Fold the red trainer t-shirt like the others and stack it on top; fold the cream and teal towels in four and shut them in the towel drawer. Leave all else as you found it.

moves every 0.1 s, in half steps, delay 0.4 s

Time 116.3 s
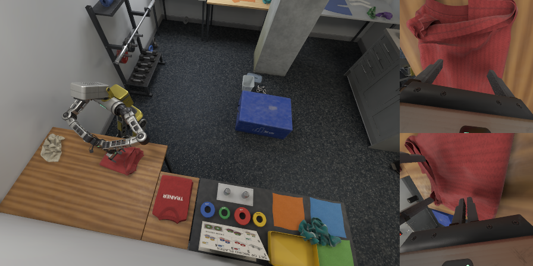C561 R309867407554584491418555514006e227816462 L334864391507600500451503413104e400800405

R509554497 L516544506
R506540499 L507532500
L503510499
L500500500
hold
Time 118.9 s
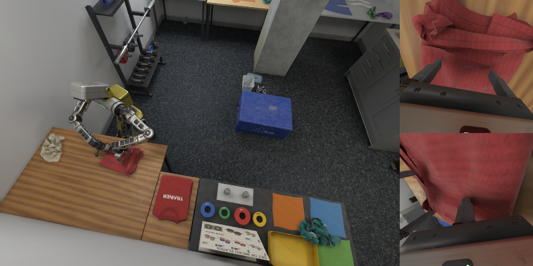C561 R314880405556582490419557514000e233825461 L341871394500600500469500405110e409803414

hold
R503502499
R503502499
R503504499
R502504501
R502504501
hold
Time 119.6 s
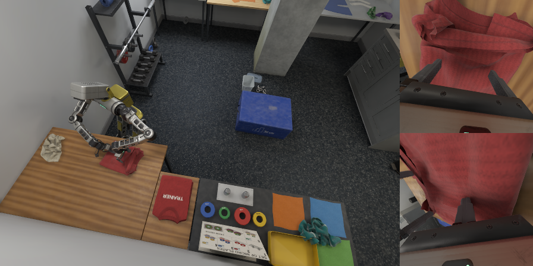C561 R314881404556582490419557514000e234825461 L341871394500600500469500405110e409803414

R503504499
hold
hold
hold
R502504501 L503512499
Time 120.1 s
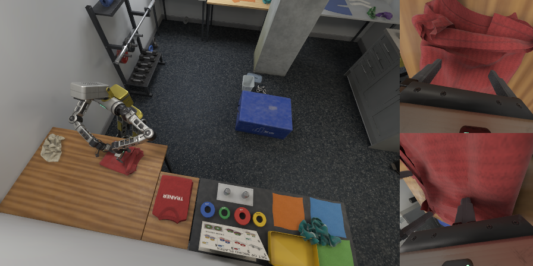C561 R315882404556582490419557514000e234825461 L341871394500600500469500405110e409803414

R503504499 L508524498
L511530498
L509530497
R502506501 L508530498
L511526498501500503500
L523516494
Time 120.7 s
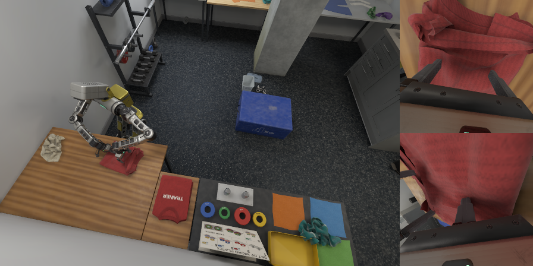C561 R315882404556582490419557514000e234825461 L342874394500600500469500405110e409803414

L534508489
L538504487
L538502487
R500506500 L539502488
L539502488e518506531
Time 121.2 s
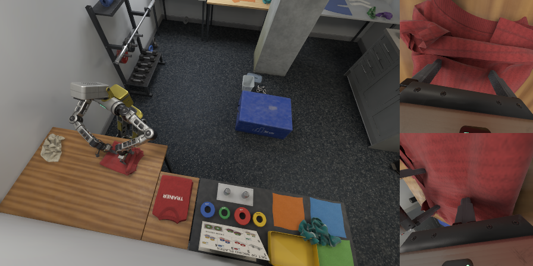C561 R315882404556582490419557514000e235825461 L346881392499600500469500405110e412804417

L539502488e516510530
R500506500 L538502487
L539502488
L539504488
L539502488
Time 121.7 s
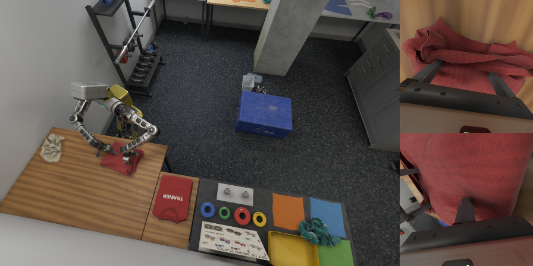C561 R315882404556582490419557514000e235826461 L356881389499600500469500405110e416805423

L538502487
L538502487
L538500487
L528488490
L516476494
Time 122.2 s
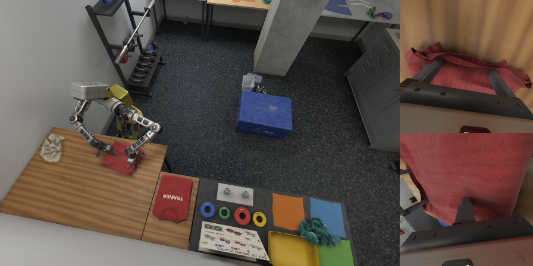C561 R315882404556582490419557514000e235826461 L367882386499600500469500405110e420806431

L511468495
L511468495e504508512
L511468495
L508470496
R500508500 L494470498
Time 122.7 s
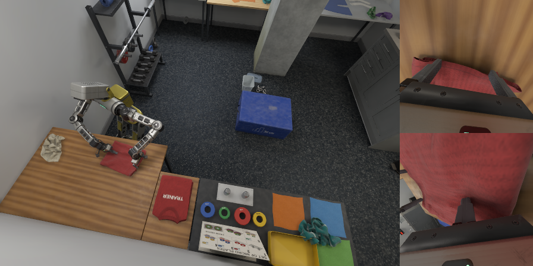C561 R315882404556582490419557514000e235826461 L375878383499600500469500405110e422806435

L479472503
L473472504
L471472504
L471472504
R500506500 L473472504
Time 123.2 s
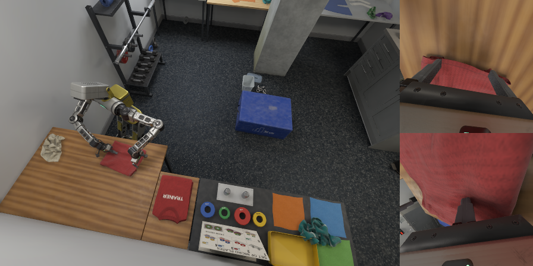C561 R315882404556582490419557514000e235826461 L375869383499600500469500405110e423806436

L473472504
L471472504
L471472504
L472472503
L473472504
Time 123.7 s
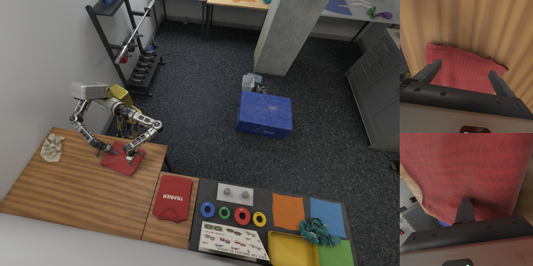C561 R315882404556582490419557514000e235826461 L368862384499600500469500405110e421806433

L473474504
L483486503
hold
hold
hold
